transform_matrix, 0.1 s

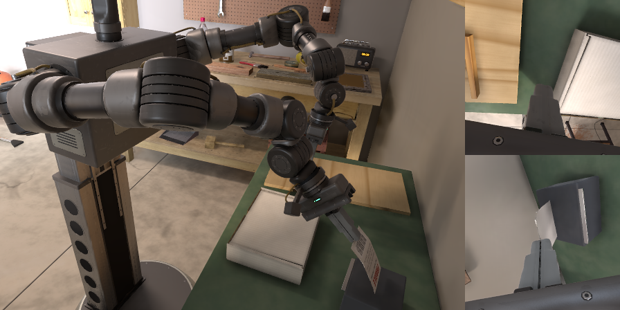R 728 -72 1045, 74 -3 -67, -67 3 -74, 0. L 554 236 1010, -8 -15 -99, 8 -99 14, 0. Base. Camera 726 -652 1525, -38 78 -50, 89 45 4
right matrix: -0.043 -0.667 0.744 0.728 -0.999 0.029 -0.032 -0.072 0.000 -0.745 -0.667 1.045; gripper: 0.000
left matrix: 0.994 0.083 -0.078 0.554 0.071 -0.987 -0.146 0.236 -0.089 0.140 -0.986 1.010; gripper: 0.000
base: 0.000 0.000 0.000

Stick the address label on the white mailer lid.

right matrix: -0.043 -0.671 0.740 0.724 -0.999 0.029 -0.032 -0.070 0.000 -0.741 -0.672 1.053
left matrix: 0.993 0.082 -0.079 0.554 0.070 -0.987 -0.147 0.236 -0.090 0.140 -0.986 1.010
